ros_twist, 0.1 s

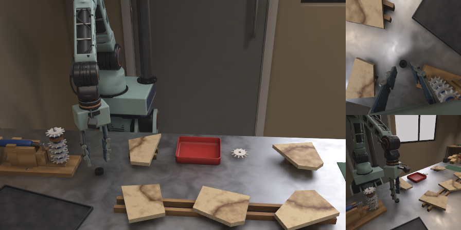R 494 88 66, 1 0 -100, 60 -80 1, 46. Camera 1420 468 743, -87 -13 -48, -14 99 -2

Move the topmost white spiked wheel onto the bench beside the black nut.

twist: {linear: {x: 0.000, y: -0.015, z: 0.234}, angular: {x: 0.02, y: 0.03, z: -0.56}}
gripper: {position: 0.071}
